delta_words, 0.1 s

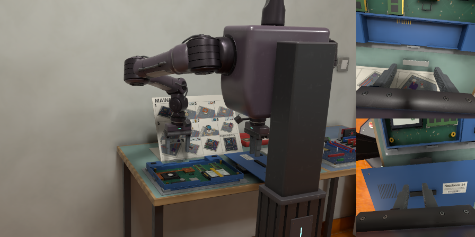R 328 482 1407, 0 100 0, -37 0 93, 28. L 8 514 1508, 0 100 0, -93 0 -36, 80. Base. Camera 570, 1 24 97, 100 -2 0

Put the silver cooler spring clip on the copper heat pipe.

R right 0 tipaway 0 L right 1 down 6 B500500500
